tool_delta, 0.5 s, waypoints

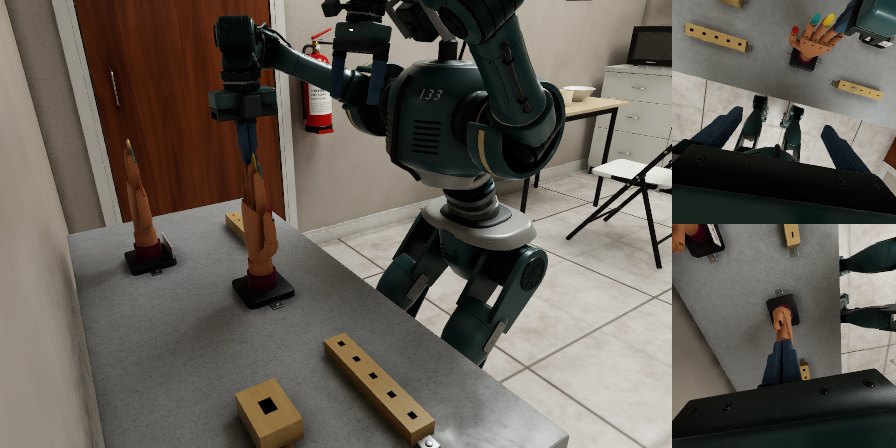R -167 228 850, 1 100 -2, 86 0 51, 1. L 29 126 888, -16 98 -11, -54 0 84, 109. Base. Camera 510, -1 40 92, 100 3 0

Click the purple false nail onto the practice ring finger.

R500500498500500499514 L500501500 B500500500
